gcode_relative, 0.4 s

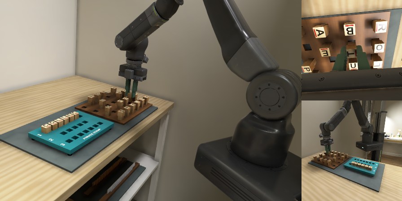R 612 112 59, 0 0 -100, -84 -55 0, 19. Base. Camera -258 613 403, 77 -54 -34, -53 -84 13

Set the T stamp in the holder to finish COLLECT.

G91 G1 X-9.9 Y24.4 Z45.4 A0.0 B0.0 C0.0 S0.0
